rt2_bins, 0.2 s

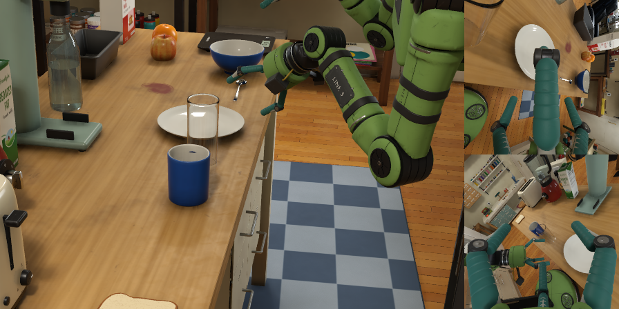R 431 -220 335, 50 80 -33, 84 -54 -2, 102. L 399 -115 139, 64 -45 -62, 50 -35 79, 102. Camera 224 1409 706, 12 -90 -43, -99 -15 3

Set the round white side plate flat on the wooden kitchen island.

0 128 128 128 128 128 128 0 128 128 129 128 128 128 0
